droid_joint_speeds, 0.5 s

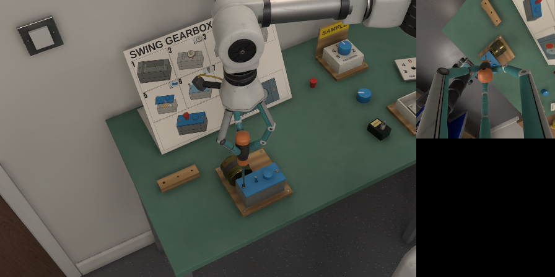R joints 93 13 -87 85 -87 95 -36, 475 87 243, -3 -2 -100, 32 -95 1, 25, tips 0 -22 198, 17 11 198, -13 5 198. Torso joints 452. Base. Camera -60 374 1055, 57 -22 -79, -44 -89 -7

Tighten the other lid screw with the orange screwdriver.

[0.00, 0.02, 0.00, 0.03, 0.01, -0.07, 2.21, 0.95, 0.000, 0.000, 0.000, 0.000, 0.000, 0.000, 0.000, 0.000, 0.000, 0.000, 0.000, 0.000, 0.000]
